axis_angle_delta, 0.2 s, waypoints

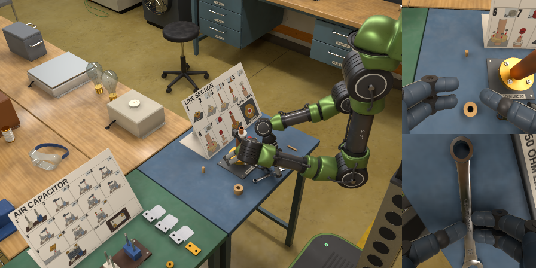R 394 138 882, 0 0 -100, 95 -31 -1, 5, tips 0 -11 129, 12 11 131, -12 11 131. L 470 318 1087, 65 -5 -76, -9 -100 -1, 23, tips 0 21 129, 12 -20 131, -12 -20 130. Base. Camera -219 1215 2200, 52 -54 -66, -75 -66 -4

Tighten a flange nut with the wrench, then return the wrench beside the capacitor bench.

right position: 0.0 0.0 0.0; gripper: 0.0; thumb: 0.0 0.6 -0.3; index: 0.0 -0.6 -0.3; middle: 0.0 -0.4 -0.2
left position: 0.0 0.0 0.0; thumb: 0.0 -0.1 0.0; index: 0.0 0.0 0.0; middle: 0.0 0.0 0.0
base: 0.0 0.0 0.0
